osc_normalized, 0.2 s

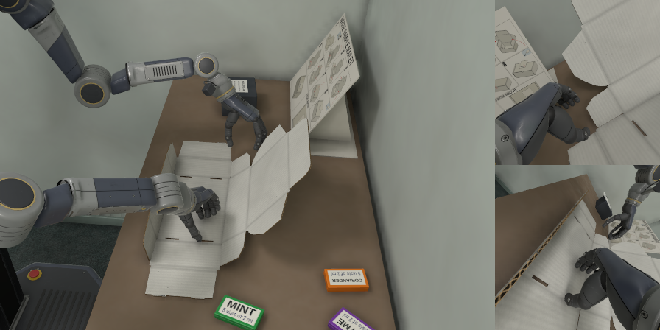R 546 -79 19, 32 2 -95, 3 100 3, 58, tips 15 10 124, 21 82 126, 4 83 125, -12 84 122, -27 86 110. L 630 209 56, 0 -26 -97, -100 8 -2, 57, tips 15 -11 124, 21 -84 125, 4 -84 125, -12 -84 122, -27 -83 111. Base. Camera 667 -942 895, -2 78 -62, 100 5 4

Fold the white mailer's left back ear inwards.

[-0.001, -0.002, 0.001, 0.000, 0.000, 0.000, -0.23, 0.000, 0.000, 0.000, 0.000, 0.000, 0.000, 0.000, 0.000, 0.000, 0.000, 0.000, 0.000, 0.000, 0.000, 0.000, -0.004, -0.067, -0.104, 0.000, 0.000, 0.000, -0.19, 0.000, 0.000, 0.000, 0.000, 0.000, 0.000, 0.000, 0.000, 0.000, 0.000, 0.000, 0.000, 0.000, 0.000, 0.000, 0.000, 0.000, 0.000]
